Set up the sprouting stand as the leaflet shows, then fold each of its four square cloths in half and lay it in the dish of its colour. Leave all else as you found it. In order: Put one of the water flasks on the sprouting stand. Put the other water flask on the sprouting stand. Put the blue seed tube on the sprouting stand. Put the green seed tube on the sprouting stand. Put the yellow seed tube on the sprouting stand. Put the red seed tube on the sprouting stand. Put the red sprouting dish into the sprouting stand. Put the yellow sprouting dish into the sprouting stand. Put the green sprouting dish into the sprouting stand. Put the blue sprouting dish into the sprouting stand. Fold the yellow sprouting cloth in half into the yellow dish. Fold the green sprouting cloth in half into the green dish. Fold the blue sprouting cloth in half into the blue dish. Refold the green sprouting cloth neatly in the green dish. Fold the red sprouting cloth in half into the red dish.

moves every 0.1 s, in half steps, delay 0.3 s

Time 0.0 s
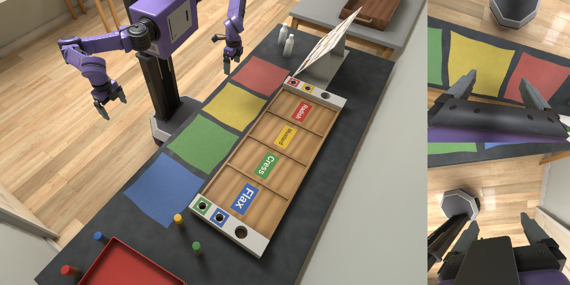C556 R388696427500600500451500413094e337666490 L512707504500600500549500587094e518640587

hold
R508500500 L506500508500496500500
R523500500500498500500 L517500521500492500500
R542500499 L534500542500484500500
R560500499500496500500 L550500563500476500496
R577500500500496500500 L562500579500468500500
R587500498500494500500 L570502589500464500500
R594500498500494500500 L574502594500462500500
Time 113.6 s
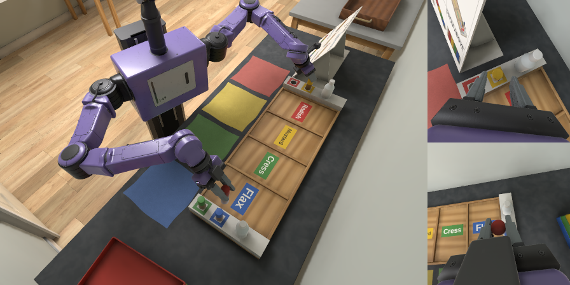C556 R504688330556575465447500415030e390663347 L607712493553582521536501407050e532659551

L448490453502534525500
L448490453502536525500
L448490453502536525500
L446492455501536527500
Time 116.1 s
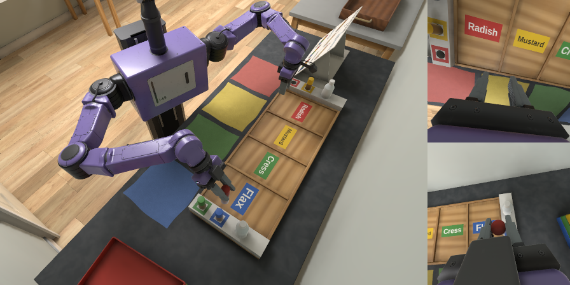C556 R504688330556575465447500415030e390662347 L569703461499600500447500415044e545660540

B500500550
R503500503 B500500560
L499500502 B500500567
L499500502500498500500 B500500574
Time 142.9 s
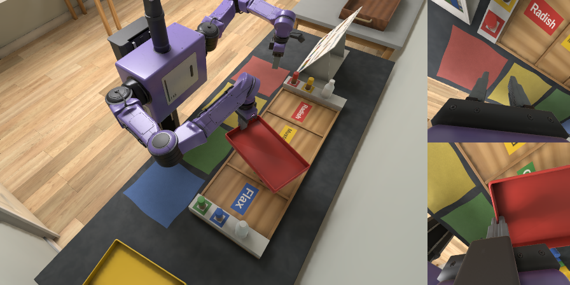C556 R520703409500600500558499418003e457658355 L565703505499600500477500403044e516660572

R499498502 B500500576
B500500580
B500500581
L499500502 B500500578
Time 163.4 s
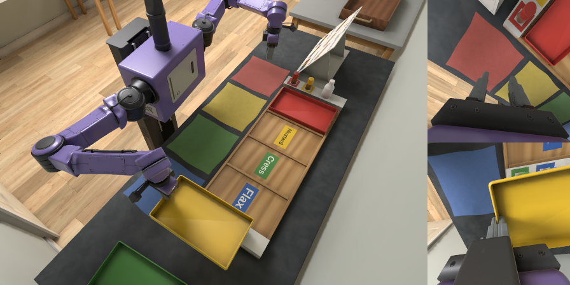C556 R453700336499600500584501446003e372659350 L559703521500600500489500401044e503660582

R574498571501500498500
R574498571
R574498571501502498500
R574498573
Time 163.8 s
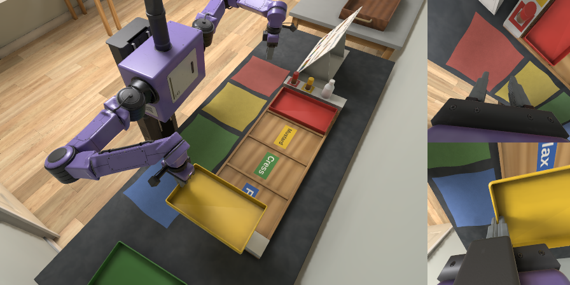C556 R465700347499600500584501445003e384662342 L559703521500600500489500401044e503660582

R574500573
R572500573499502498500
R572502573
R569504574
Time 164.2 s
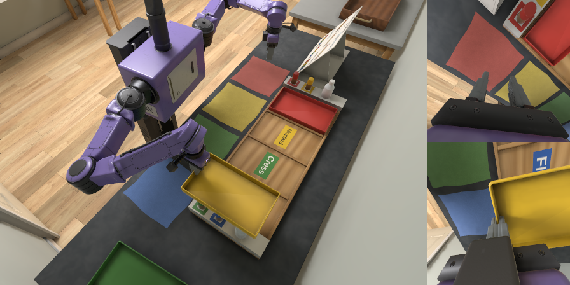C556 R477700359499600500583501444003e400667336 L559703521500600500489500401044e503660582

R569508576e601512502
R566512578e601514510 Le498494499
R564518579e599516516
R562520579e596514521
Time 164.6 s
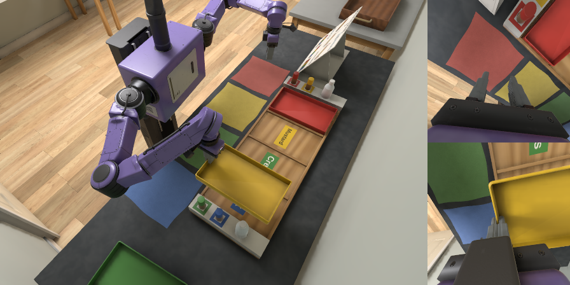C556 R489700370499600499583501444003e418669334 L559703521500600500489500401044e503660582

R559524580e592516527
R558524579e587516529
R557526581e588514536
R557526581e586518542
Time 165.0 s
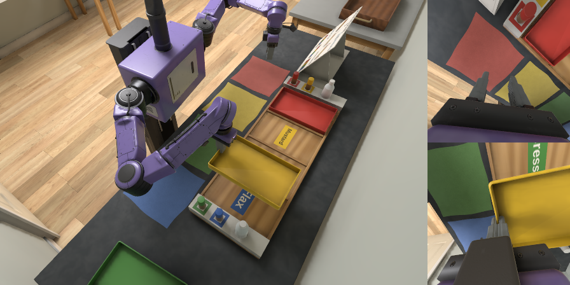C556 R499703383499600499583501444003e434670336 L559703521499600500489500401044e503659582

R559526582
R559524580
R558526579e578518556
R558524579e573520559
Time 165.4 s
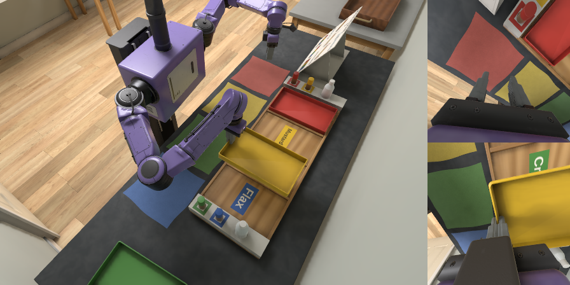C556 R509707396499600499583501444003e449673342 L559703521500600500489500401044e503659582

R558526579
R558526579
R558526579e561520568
R558526579
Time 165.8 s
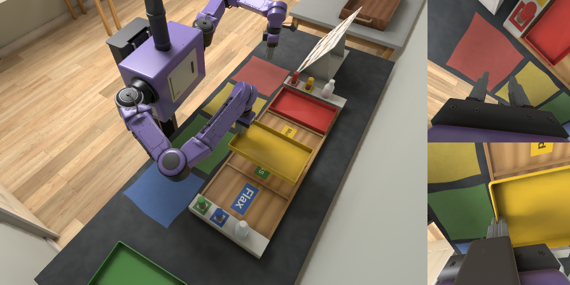C556 R518711409498600499583501444003e462675350 L559703521500600500489500401044e503659582

R559526580
R559526580e551516580
R559524580e546518583
R558526579e541518585
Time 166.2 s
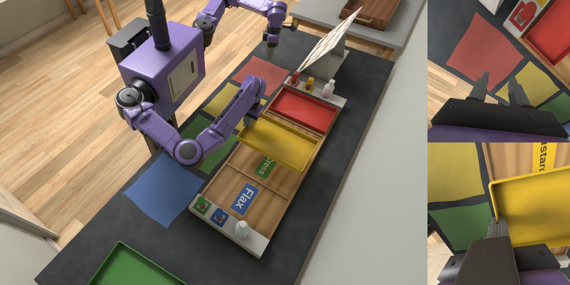C556 R528716422499600499583501444003e473677361 L559703521500600500489500401044e503659582

R555534575e534522583
R549546567e525528579
R535558549
R523562531
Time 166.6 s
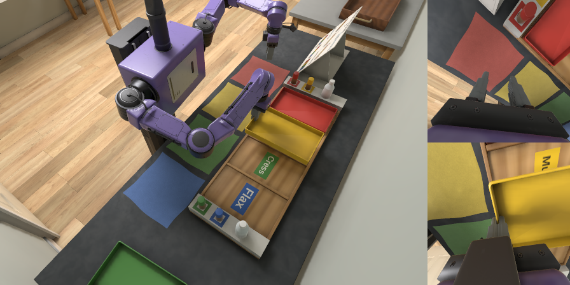C556 R537720435498600499583501444003e481680375 L559703521500600500489500401044e503659582

R512556516
R506544508
R503526503
R500512500
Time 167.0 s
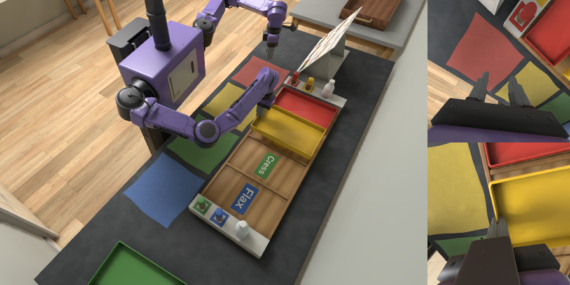C556 R544728444499600499583501444003e485684387 L559703521499600500489500401044e503659582

hold
hold
hold
hold
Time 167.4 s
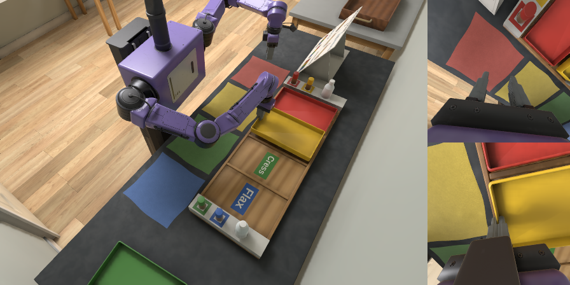C556 R545734446499600500583501444003e484687388 L559703521499600500489500401044e503659582

R500500500499500498500
R500502500
R500506500
R500508500e497512503
R500510500
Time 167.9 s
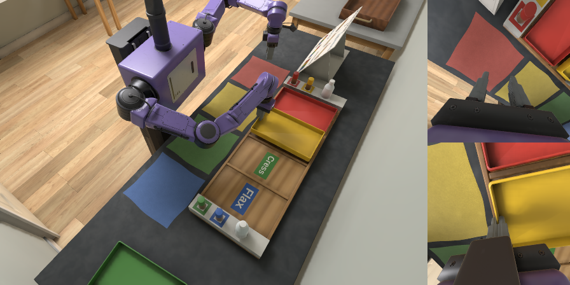C556 R544734445499600500583500444003e484687388 L559703521499600500489500401044e503659582

R500512500
R501514498
R501514498
R501514498499500498500
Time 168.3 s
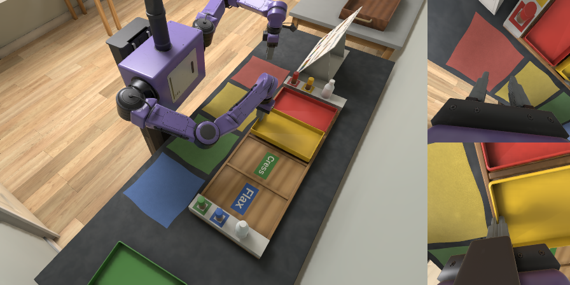C556 R545736445500600499583500444003e484688388 L559703521499600500489500401044e503659582

R501514498
R500514500
R500512500
R500510500
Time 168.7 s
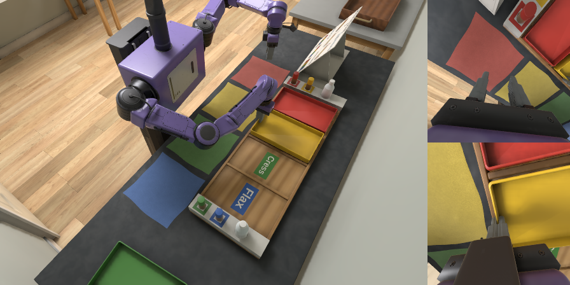C556 R545738445500600499583500444003e484689388 L559703521500600500489500401044e503659582

R500508500
hold
hold
R498500499
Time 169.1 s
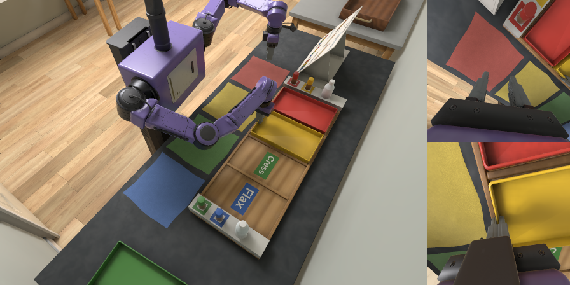C556 R545740445500600499583500444003e483690388 L559703521500600500489500401044e503659582

hold
hold
R500502500500500500523
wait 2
R500500500
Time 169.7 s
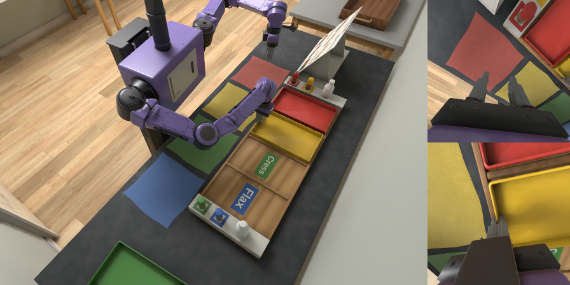C556 R544741445500600499583499444003e483690388 L559703521500600500489500401044e503659582

hold
R500486500
R500468500e503488497
R500450500e505480495
R501444498e507476496
R500446500e507472496
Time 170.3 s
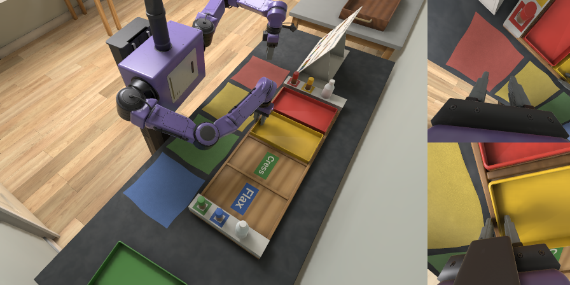C556 R545741445500600499583499444026e483690388 L559703521500600500489500401044e503659582

R500456500e505478497
R500470500e504484499
hold
hold
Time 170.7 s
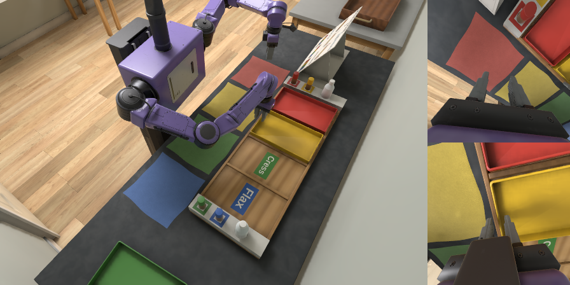C556 R545733445501600499583499444026e484687388 L559703521500600500489500401044e503659582

hold
hold
R490496485
R477492469
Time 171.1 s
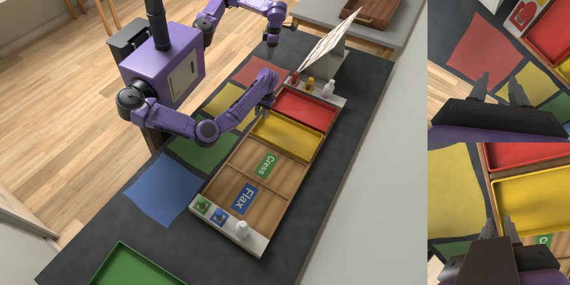C556 R545729445500600499583499444026e485685388 L559703521500600500489500401044e503659582

R461486444e475498431
R447482426e463500414
R437478411502498501500e453498403
R429476402e444496398
R426474398e435490396
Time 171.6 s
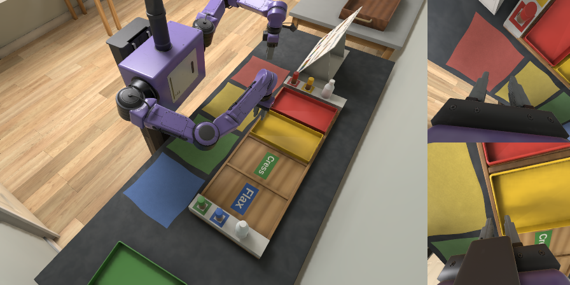C556 R542728442501600499583499444026e483684383 L559703521499600499489499401044e503659582

R426474398499498502500e429486400
R426474398e423486407
R424474397e419482414
R424472395e412482419
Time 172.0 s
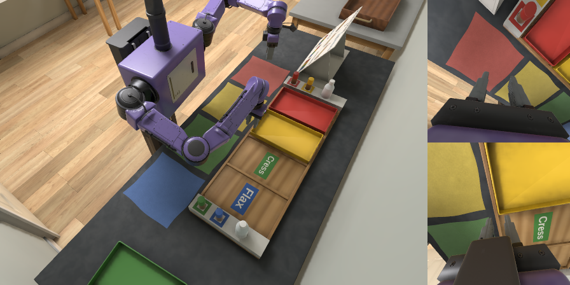C556 R532724427501600500583499445026e475684366 L559703521499600500489499401044e503659582

R424472395499498502503e406482425
R424474395e400482432
R424474395e394482439
R424474397499498504500e392480447
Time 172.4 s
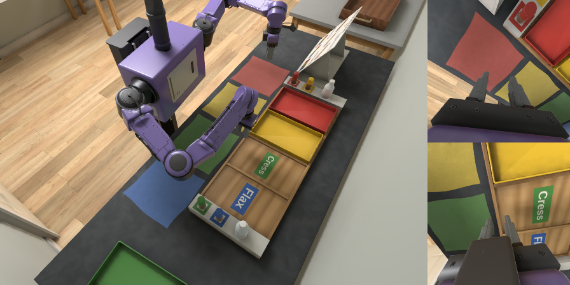C556 R520720410501600500584499445026e462682351 L559703521499600499489499401044e503659582

R424474397e386480453
R424476397e384482463
R422480397501498502500
R419482398
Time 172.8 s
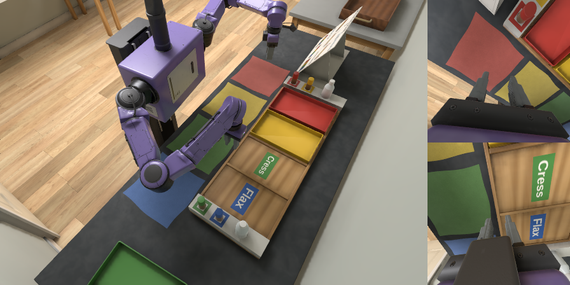C556 R508715394501600500584499446029e445680341 L559703521499600500489499401044e503659582

R418484397
R417486399499498502500
R415490401
R414492403499496502500
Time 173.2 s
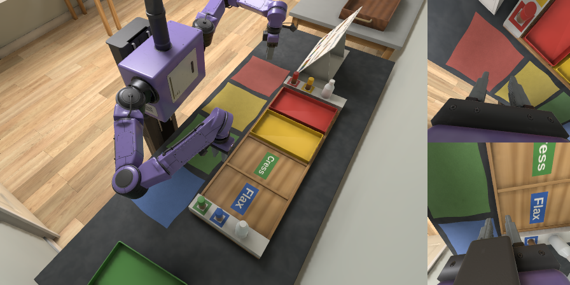C556 R495712377501600500585500447029e425676335 L559703521499600500489499401044e503659582

R412494402
R412498404
R412500404498498499500
R409502406498498499500
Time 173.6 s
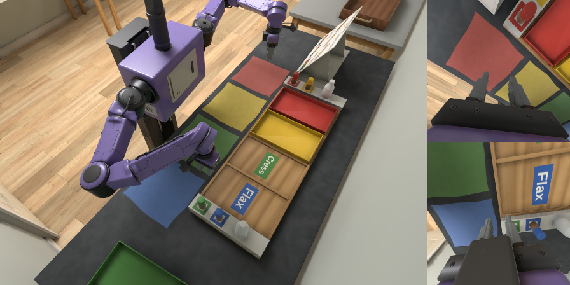C556 R482710361500600500585500448029e403670336 L559703521499600500489499401044e503659582

R409502407500496500500
R408504409
R408504409
R406506409499498502500
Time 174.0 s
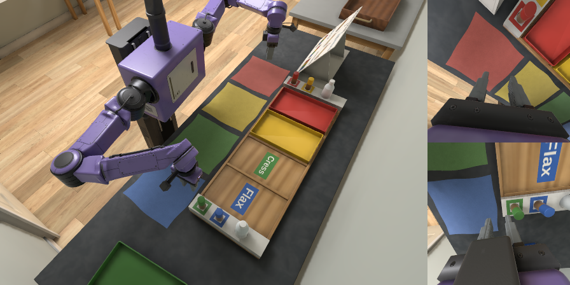C556 R468710346500600500586500449029e384663342 L559703521499600500489500401044e503659582

R406508411498498501500
R405510413498496501500
R405512415
R403514414500498500500e467490537
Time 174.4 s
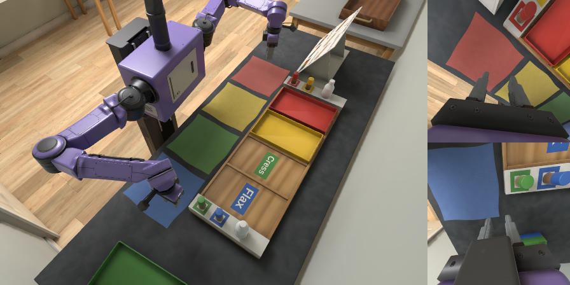C556 R453711331500600501587500451029e371658351 L559703521499600500489500401044e503659582

R402516416
R400520418
R401522422
R398524423
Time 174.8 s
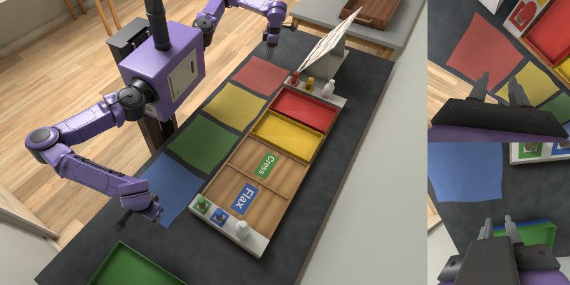C556 R438712317500600500588500452029e364656358 L559703521499600500489499401044e503659582

R398526425
R398526425
R399528428
R409530437
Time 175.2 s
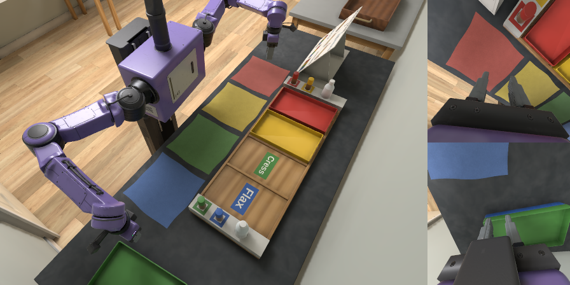C556 R422716304500600501588500452029e361656362 L559703521500600500489500401044e503659582

R421534448
R442532462
R459528475
R477518486
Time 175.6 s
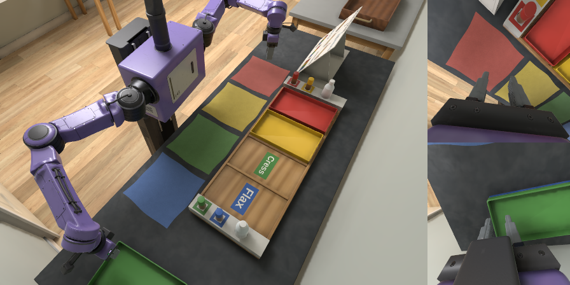C556 R405720292500600501588500452029e360658362 L559703521500600500489499401044e503659582

hold
hold
hold
hold
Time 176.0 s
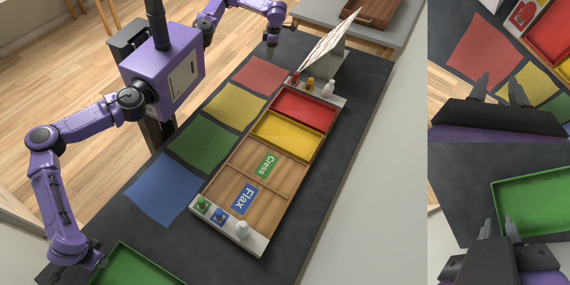C556 R397725287500600501588500452029e360660362 L559703521500600500489500401044e503659582

R502512501500500500497
R502526501500500500495
R502536501
R500540500500500500497
R500540500
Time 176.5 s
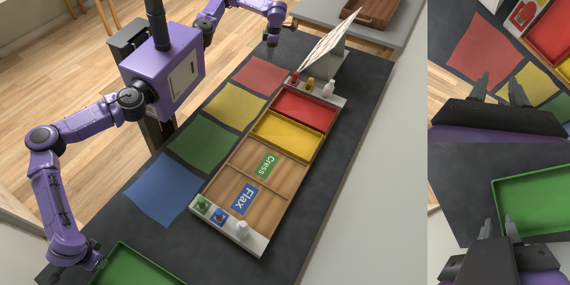C556 R396726287500600500588500452026e360660362 L559703521500600500489500401044e503659582

R500540500
R500534500498500499500
R500528500
hold
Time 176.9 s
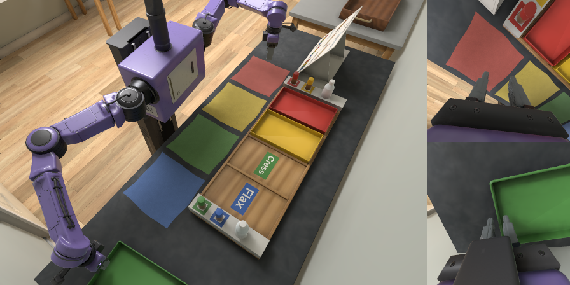C556 R397732287500600500588500452021e361661361 L559703521500600500489500401044e503659582

hold
hold
hold
R500500500499500502479
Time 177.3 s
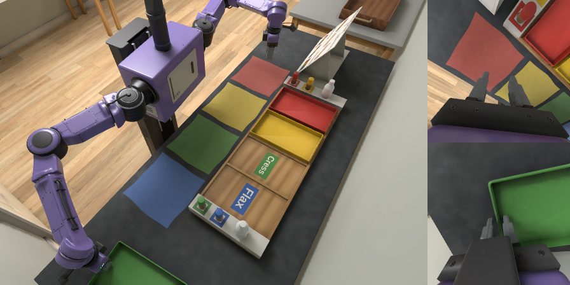C556 R397737287500600500588500452021e361662360 L559703521500600500489500401044e503659582

hold
hold
R500500500500500500500
hold
hold
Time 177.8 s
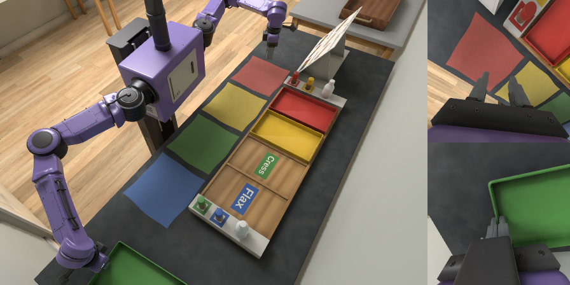C556 R397737287500600500588500452004e361662360 L559703521500600500489500401044e503659582

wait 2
R500486500
R500468500
R505446503
R512428509
R527420522
R541422532501502498500
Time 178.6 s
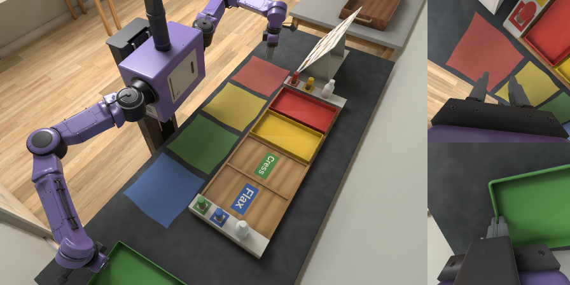C556 R397735287499600500588501452003e361662361 L559703521500600500489500401044e503659582

R555428543501502498500
R564434548
R567436551501502498500
R569438551501502498500
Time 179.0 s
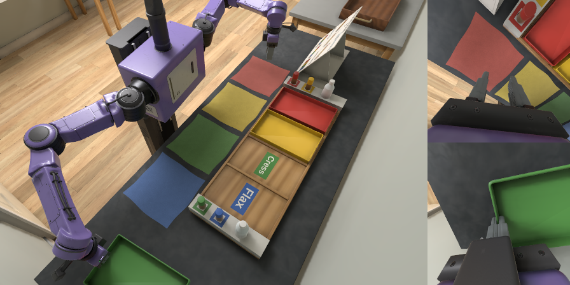C556 R401723290499600500588500452003e360659363 L559703521500600500489500401044e503659582

R569440553
R569440553501502498500
R570446556501502498500
R573450559501504498500
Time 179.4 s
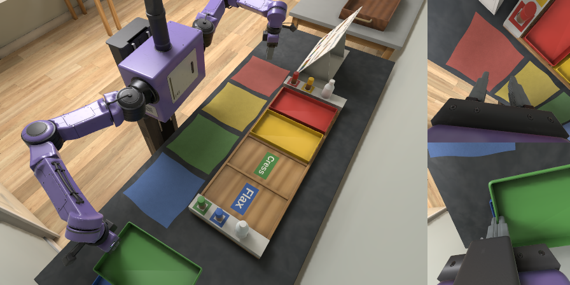C556 R411712298499600500587501451003e359656364 L559703521500600500489500401044e503659582

R574460563
R576468566
R575478569501502498500
R577486570
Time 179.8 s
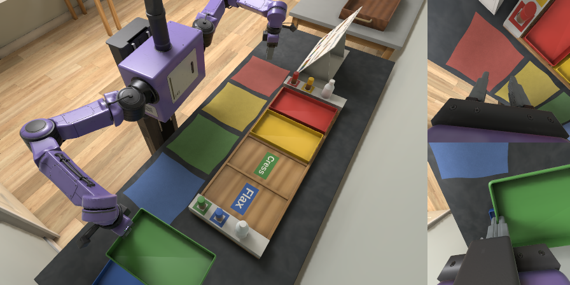C556 R423704307499600500586501449003e360654363 L559703521500600500489500401044e503659582

R576492572501502498500
R576496572
R576498574
R576498574501502498500
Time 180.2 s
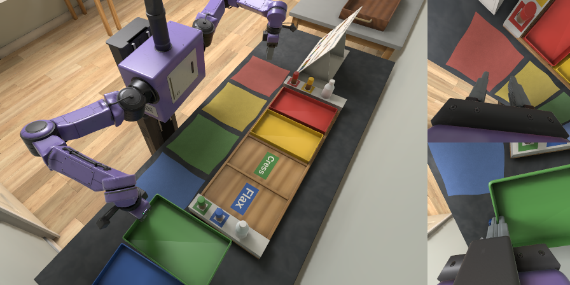C556 R435700318499600500585501448003e363652361 L559703521500600500489500401044e503659582

R576498574
R574500573e545530454
R574500573e553540450
R576498574501502498500e562546446
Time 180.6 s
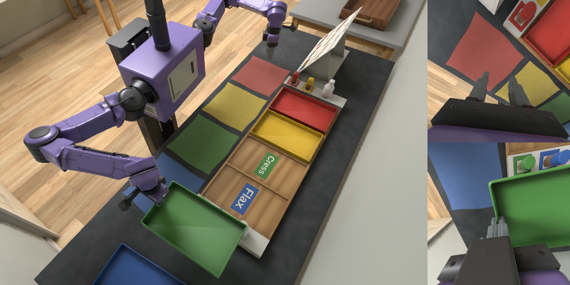C556 R447700330499600500585501447003e367653356 L559703521500600500489500401044e503659582

R576498574e572542447
R576498572499502498500
R576498572
R576498574
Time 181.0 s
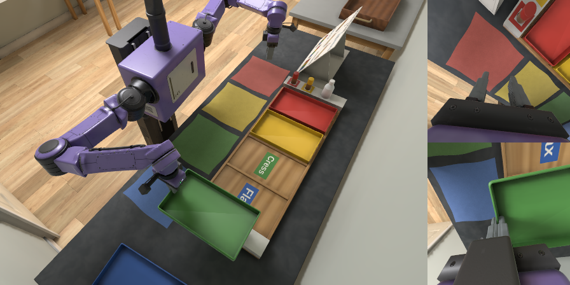C556 R459700342499600500584501446003e375658348 L559703521500600500489500401044e503659582

R576498574501502498500
R574500573e602524467
R574500573501502498500
R574500573
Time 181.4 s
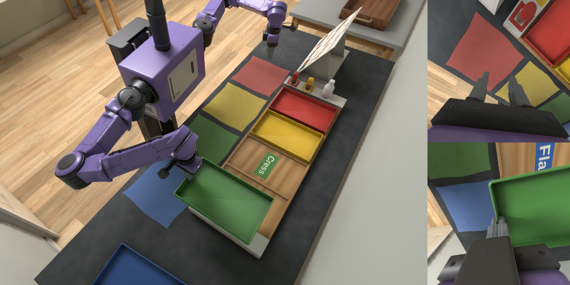C556 R471700353499600500584500445003e389664340 L559703521500600500489500401044e503659582

R574504573
R573508575499502498500
R571516575
R567522576e601520508
